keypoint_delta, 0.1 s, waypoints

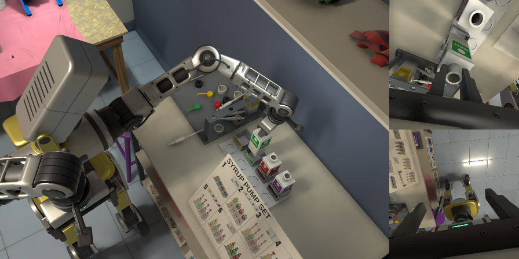R -191 716 233, 0 100 0, -79 0 -62, 110. L 300 1083 686, -12 98 13, -72 0 -70, 26. Base. Camera 1302, 3 84 54, 100 -4 0

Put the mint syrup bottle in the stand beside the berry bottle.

R500500500 L501513499521499517483499481 B500500500
